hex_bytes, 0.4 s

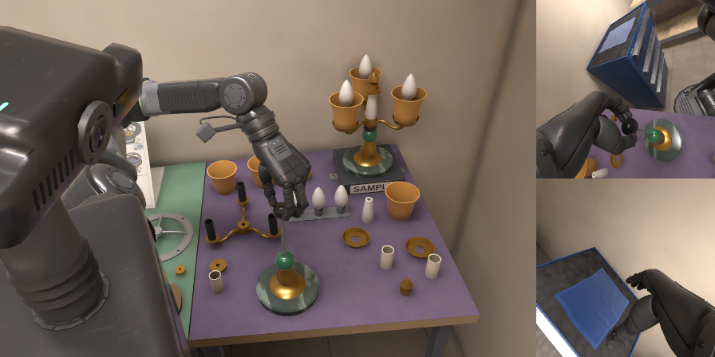R 307 300 -105, 0 100 0, 93 0 37, 96, tips 15 -12 123, 21 106 124, 4 106 125, -13 107 122, -28 104 102. L -19 561 614, -2 100 0, -66 -1 75, 29, tips 16 -24 124, 24 -67 126, 6 -68 125, -10 -42 58, -22 -41 52. Base. Camera 811, -5 62 78, 100 8 0

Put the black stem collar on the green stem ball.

7FE7FB7FF8008008000008008008008008008008008008008008008008008008007F47FF9767F09DB808DB37FA8118038008008007FF7EE811800800800800800800800800800
